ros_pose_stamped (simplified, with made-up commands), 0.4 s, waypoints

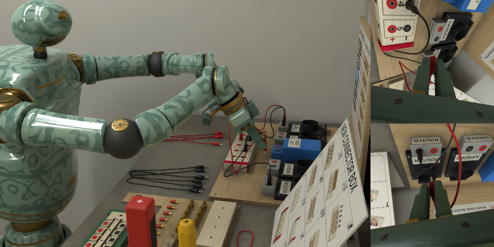R 725 -100 148, 57 2 -82, -5 100 -1, 10. L 673 56 149, 53 -41 -74, 79 -8 61, 10. Base. Camera 653 -1241 625, -11 93 -34, 99 10 -3
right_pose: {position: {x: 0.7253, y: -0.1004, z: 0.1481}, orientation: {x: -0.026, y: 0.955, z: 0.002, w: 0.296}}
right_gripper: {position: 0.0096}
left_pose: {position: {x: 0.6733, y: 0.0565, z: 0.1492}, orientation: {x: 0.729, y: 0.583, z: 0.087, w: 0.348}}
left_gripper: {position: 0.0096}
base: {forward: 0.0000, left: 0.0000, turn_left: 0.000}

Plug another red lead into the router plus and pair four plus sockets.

right_pose: {position: {x: 0.7438, y: -0.0778, z: 0.1245}, orientation: {x: -0.010, y: 0.954, z: -0.003, w: 0.301}}
right_gripper: {position: 0.0002}
left_pose: {position: {x: 0.6569, y: 0.0967, z: 0.1422}, orientation: {x: 0.561, y: 0.760, z: -0.025, w: 0.328}}
left_gripper: {position: 0.0000}
base: {forward: -0.0001, left: 0.0000, turn_left: 0.000}
